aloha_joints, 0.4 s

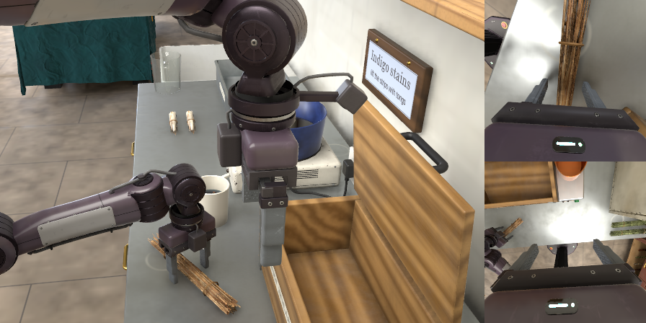R joints 142 15 -126 88 -74 50 154, 503 -97 418, 0 0 -100, 0 -100 0, 110. L joints -1 0 14 101 -1 -100 108, 434 313 19, 0 0 -100, 86 52 0, 68. Torso joints 868. Camera 408 -570 749, 14 87 -47, 99 -15 1
[-0.021, -0.007, 0.242, 1.765, -0.022, -1.743, 1.893, 0.62, 2.473, 0.264, -2.197, 1.543, -1.296, 0.866, 2.688, 1.00, 0.868]

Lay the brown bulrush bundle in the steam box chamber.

[-0.018, -0.005, 0.242, 1.772, -0.018, -1.754, 1.890, 0.62, 2.481, 0.258, -2.201, 1.532, -1.302, 0.878, 2.678, 1.00, 0.862]
